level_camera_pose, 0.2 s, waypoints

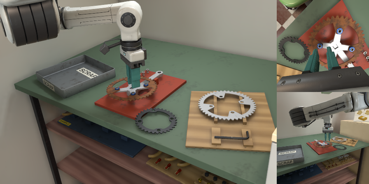R -57 482 943, -3 100 -1, -40 0 92, 24. Base. Camera 575, -4 48 87, 100 9 0
R486620486497600499460500592024 B500500500

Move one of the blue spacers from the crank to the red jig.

R483620501499600499435500576024
